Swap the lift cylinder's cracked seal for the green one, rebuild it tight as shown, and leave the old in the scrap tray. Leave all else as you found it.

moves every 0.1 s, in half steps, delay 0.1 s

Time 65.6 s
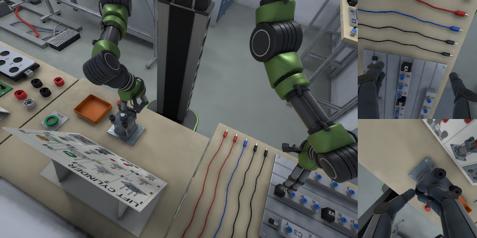C555 R473647358499600499410499457004t500487646i512510646m488507645e452587437 L609646308500600500535500594126t500575645i512426647m488426647e574570371

R498482504500638498500i500500499m500505502
R498490506498648498500m500499499
R498496504498648498500i500499499m500497498
R498502500498644500500m500497498
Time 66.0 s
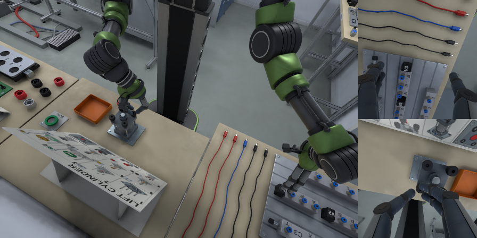C555 R473644358499600501403499525009t500487646i512512647m488515648e451589448 L609646308500600500535500594126t500575645i512426647m488426647e573571371

R500508498496636500500
R500508496496606500500
R500504498494562500500
hold
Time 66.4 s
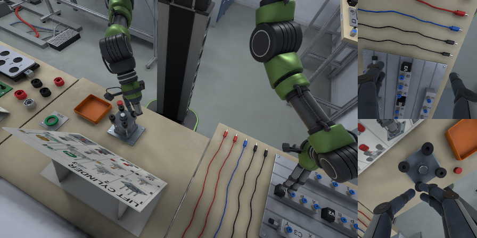C555 R473645358500600501451499587007t500487646i512512647m488512647e451590458 L609646308500600500535500594126t500575645i512426647m488426647e574570371

hold
hold
R500498502500500500500
hold
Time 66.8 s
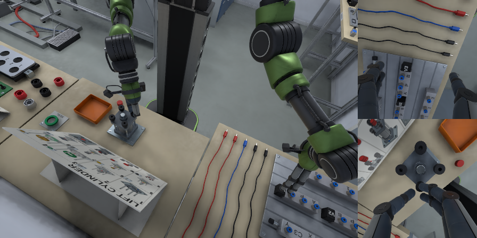C555 R473646357500600500460500592007t500487646i512512647m488512646e451590459 L609646308500600500535500594126t500575645i512426647m488426647e573570371

R500502502500490500500
R500510504500452500500
R500518504502412500500
R500516504500378500500
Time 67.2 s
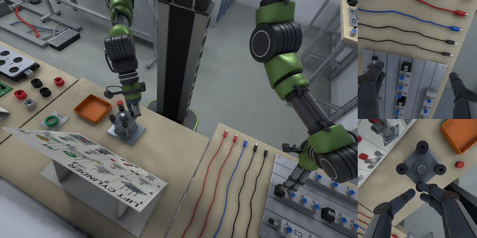C555 R473646357500600500453500588007t500487646i512512647m488512646e451590459 L609646308500600500535500594126t500575645i512426647m488426647e573570371

R500514504500362500500
R500512502500352498500
R500512498500350496500
R498512498502348496500
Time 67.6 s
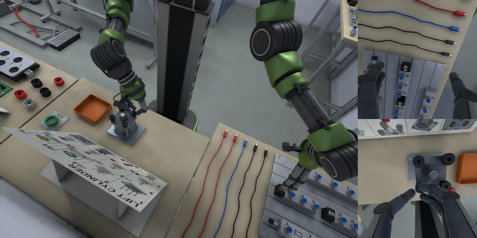C555 R473647359498600500405498532006t500487646i512510645m488512646e451589450 L609646309500600500535500594126t500575645i512426647m488426647e574570371

R500510496502354496500i500502503
R502496494500428496500i500505504m500498500
R504480492500524498500i500507505
R504476492500602498500i500509505m500496500
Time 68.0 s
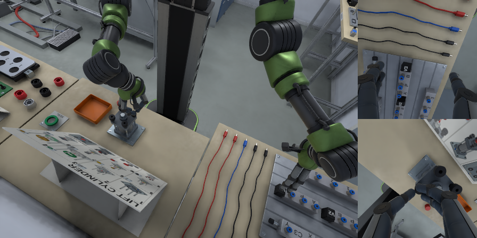C555 R473647359499600500410499456006t500487646i512506644m488515647e451587437 L609646309500600500535500594126t500575645i512426647m488426647e573570371

R502480498500638498500i500508504m500493499
R500490506500648498500i500501500m500497499
R498496506498650498500i500498498
R498502504498646500500m500501500
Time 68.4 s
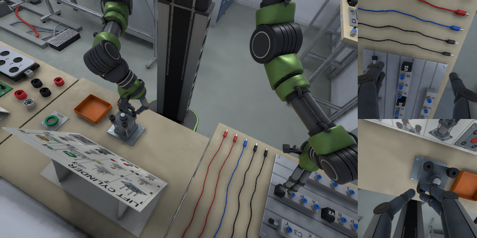C555 R474644357499600501402499522008t500487646i512514649m488510647e451589448 L609646308500600500535500594126t500575645i512426647m488426647e574571371

R498508500496640500500m500501500
R500514498496588500500
R502520498496502498500
R502522502498426500500
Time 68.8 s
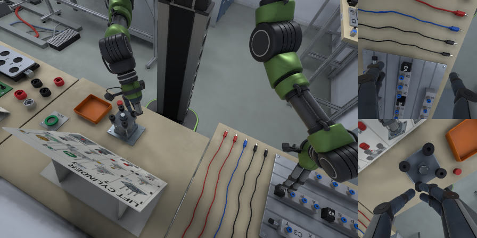C555 R473645358500600501447499585007t500487646i512512647m488511647e451590457 L609646309500600500535500594126t500575645i512426647m488426647e574570371

R500516506498380500500
R498514504498360498500
R498514502500350498500i500500501
R498512498500348496500m500503502
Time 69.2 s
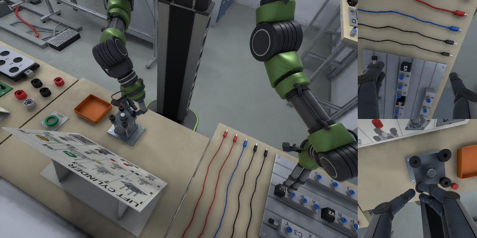C555 R474647359498600500411498545006t500487646i512511645m488510645e451590452 L609646309500600500535500594126t500575645i512426647m488426647e573570371

R500512496500348496500i500501502
R500506494500376496500m500504502
R502492490500466496500i500501503m500505503
R506480488500556498500i500502503m500506503
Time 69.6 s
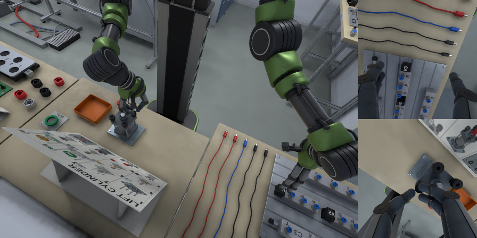C555 R473647360499600500407499462005t500487646i512510645m488509645e451587439 L609645309500600500535500594126t500575645i512426647m488426647e573570371

R502480494502620500500
R500484504500642500500m500501500
R498492508498648498500i500500499m500498499
R498496506496648498500
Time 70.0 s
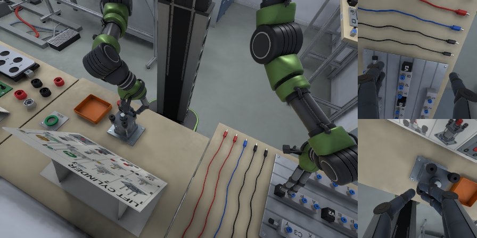C555 R474644357498600501400498509008t500487646i512512648m488514648e451589445 L609646308500600501535500594126t500575645i512426647m488426647e574571371

R498504502496642500500
R498510498496626500500
R500516496496554500500
R502522498496470500500
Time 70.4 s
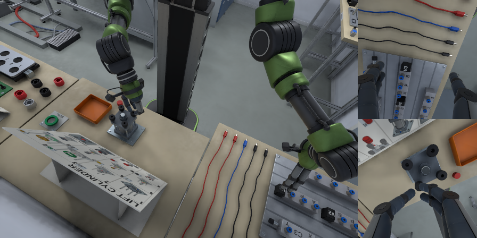C555 R473645358500600502441498581007t500487646i512512647m488512647e451590457 L609646309500600500535500594126t500575645i512426647m488426647e573570371

R500520504498402500500
R498516506498368500500
R498514504500354498500
R498512500500348498500
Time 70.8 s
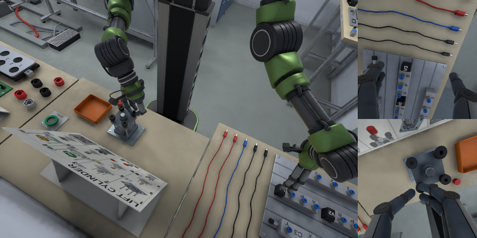C555 R474647358499600501417498556006t500487646i512511645m488510645e451590453 L609646309500600500535500594126t500575645i512426647m488426647e573570371

R498512498500348496500m500503502
R500512496500348496500i500501502m500504502
R502500492500408496500i500501503
R504484490500504496500i500502503m500506503
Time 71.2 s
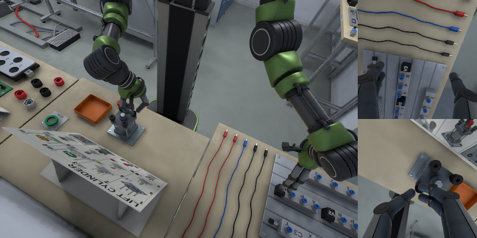C555 R473647360498600500404498472004t500487646i512510645m488508645e451587440 L609645309500600500535500594126t500575645i512426647m488426647e573570371

R504480496500588498500i500503503m500506503
R500482502500632498500i500502501
R498486506498646498500i500500499m500499500
R496492506498648498500m500498499
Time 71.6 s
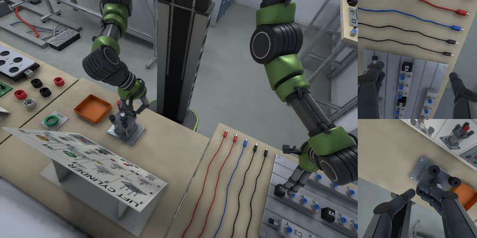C555 R474645357499600500400499497008t500487646i512512648m488514648e451589444 L609646308500600501535499594126t500575645i512426647m488426647e574570371

R498498502498646500500
R500506498498638500500
R500512496496602500500
R500520498496520500500
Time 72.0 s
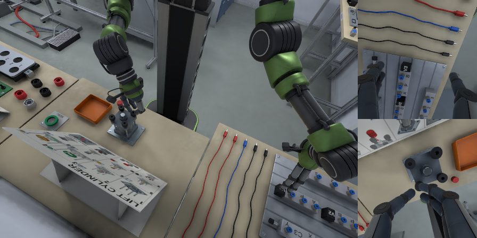C555 R473644358499600502433498574007t500487646i512511647m488512647e451590455 L609646309500600500535500594126t500575645i512426647m488426647e573570371

R500522502496440500500
R500518506498384500500
R500514506498360500500
R500512502500350498500
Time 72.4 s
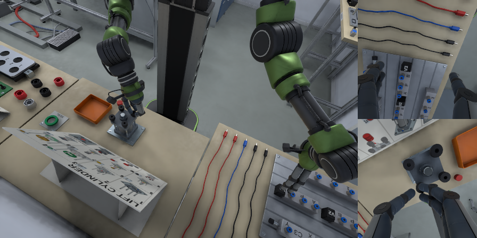C555 R473646358499600501425499566006t500487646i512511645m488510645e451590455 L609646309500600500535500594126t500575645i512426647m488426647e573570371

R500512500500348498500i500501502
R500512500502348496500m500505503
R500508502502364496500i500502503m500506503
R500494500502446496500m500507504
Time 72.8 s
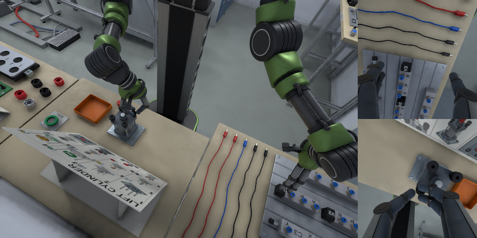C555 R473647359498600499401498484004t500487646i512509645m488507644e451588442 L609646309500600500535500594126t500575645i512426647m488426647e574570371

R502480498500540498500i500505504m500509504
R500478498500610498500m500509503
R498482502500640498500i500501500m500504501
R498490504498648498500i500499499m500498499
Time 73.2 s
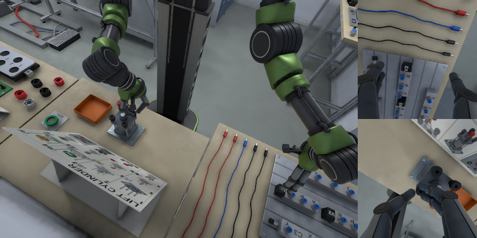C555 R474645357499600500401499484009t500487646i512513648m488514648e451588442 L609646308500600501535500594126t500575645i512426647m488426647e574570371

R498496504498648498500
R498502500498642500500m500497499
R500508498498634500500i500500499m500498499
R500508496496600500500
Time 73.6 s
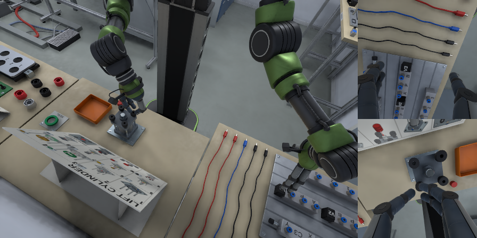C555 R473644358499600502424498565008t500487646i512512647m488513647e451590454 L609646309500600500535500594126t500575645i512426647m488426647e573571371

R500504498494558500500
hold
hold
hold
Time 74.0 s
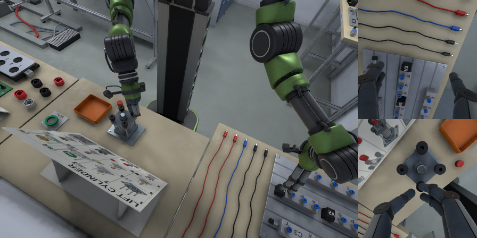C555 R473645357500600500460500592007t500487646i512511646m488512647e451590459 L609646308500600500535500594126t500575645i512426647m488426647e573570371

hold
R500510504502456500500
R500520504502414500500
R502520504500378500500
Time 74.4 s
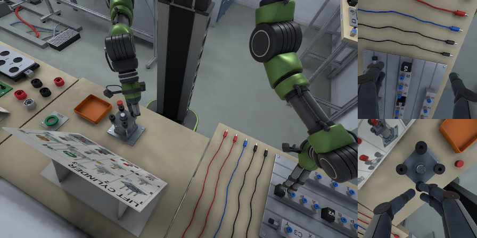C555 R473646357500600500456500590007t500487646i512512646m488512646e451590459 L609646308500600500535500594126t500575645i512426647m488426647e573570371

R500514504500362500500
R500512502500352498500i500500502
R500510500500350496500
R500510498500348496500i500501503
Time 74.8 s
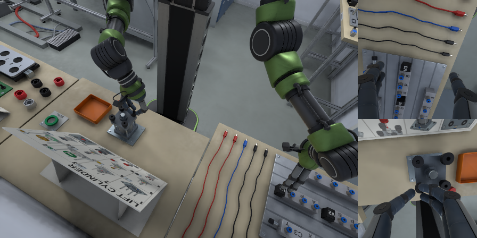C555 R473647359498600500406498534007t500487646i512511644m488512647e451589450 L609646309500600500535500594126t500575645i512426647m488426647e573570371

R500510496502352496500i500502504
R502498496502414496500i500504505m500497500
R504482496502504496500i500508506m500496500
R498478500500578498500i500510505m500495499
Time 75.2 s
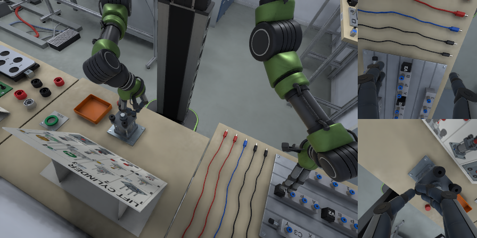C555 R473647359499600499410499456005t500487646i512505644m488515647e451587437 L609646309500600500535500594126t500575645i512426647m488426647e573570371

R488482510500616500500i500509503m500493498
R472488520500626500500i500501499
R456494525500630498500i500498498m500500499
R446498525498630498500m500501500
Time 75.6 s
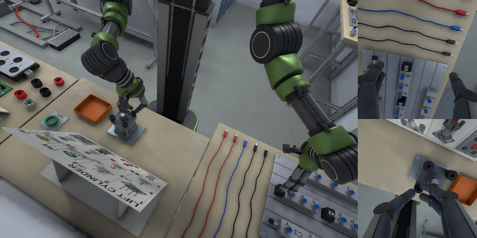C555 R472644359499600500400499509008t500487646i512514649m488510647e450589447 L609646308500600500535500594126t500575645i512426647m488426647e574571371

R442500525498630500500
R450502519498628500500
R460504516498626502500m500501500
R476512510498598502500
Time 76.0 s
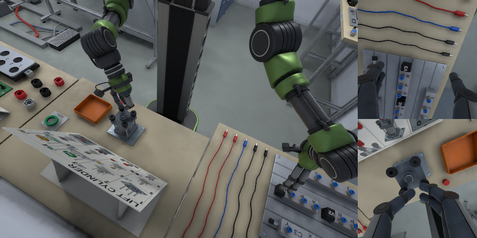C555 R462644363500600501435499576007t500487646i512512647m488511647e450591462 L609646309500600500535500594126t500575645i512426647m488426647e574570371

R488524506
R496528504498492502500
R500526506498436500500
R500522506500394500500
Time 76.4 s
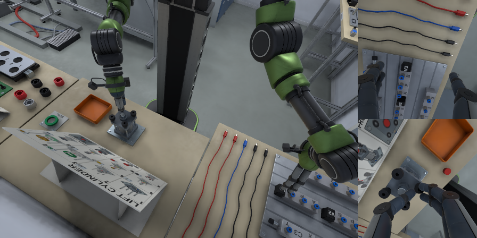C555 R459647364500600501469499595007t500487646i512511646m488511646e449591467 L609646308500600500535500594126t500575645i512426647m488426647e574570371

R500520504500370500500
R500518502500356498500m500503502
R500518502500350498500m500504503
R500516502500346496500i500503503m500505503
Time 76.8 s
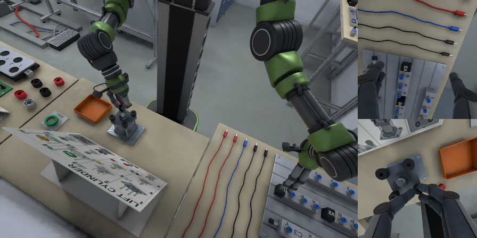C555 R459647365498600501417498555005t500487646i512510645m488509644e449590460 L609646309500600500535500594126t500575645i512426647m488426647e574570371

R500514502500346496500m500505504
R502504500502384496500i500504504m500506504
R506490498502476496500i500505504m500507504
R506480496500566498500i500506504m500507504
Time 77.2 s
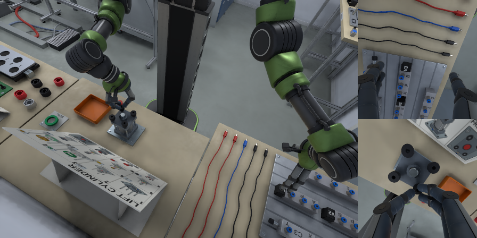C555 R459647365498600499403498474005t500487646i512509645m488509645e448589447 L609646309500600500535500594126t500575645i512426647m488426647e574570371

R504482498500622498500m500506503
R502486502498642498500i500501500m500501501
R500492504498648498500i500498498m500497498
R498498502496646498500
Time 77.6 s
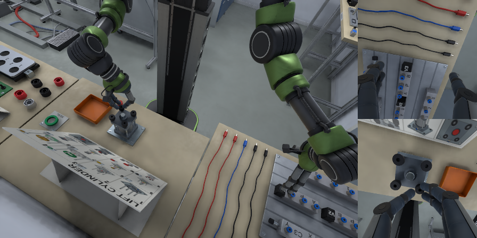C555 R460645364499600501403498526010t500487646i512514649m488515649e449590455 L609646308500600500535500594126t500575645i512426647m488426647e574571371

R498504500496640500500
R498510498496620500500
R500518498496546500500
R500524500496462500500
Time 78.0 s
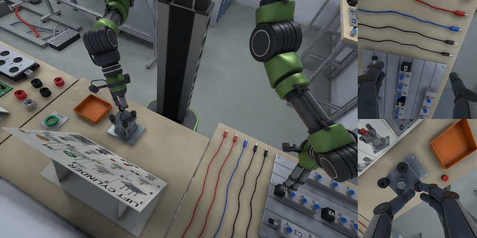C555 R460646364500600502454498589008t500487646i512512647m488512647e450591465 L609646309500600500535500594126t500575645i512426647m488426647e574570371

R500522504498398500500
R500518504500366500500
R500516502500352498500m500501501
R500516500500348498500
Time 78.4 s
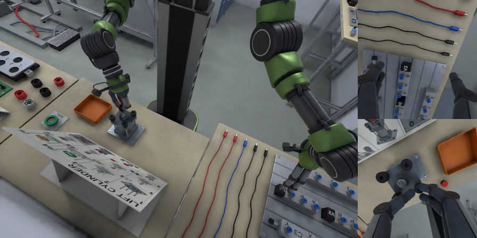C555 R460647365498600501424498565006t500487646i512511645m488510645e450590462 L609646309500600500535500594126t500575645i512426647m488426647e573570371

R500514498500346496500i500502503
R500508500500350496500
R504496498502418496500i500505505
R508480496502514496500i500508506
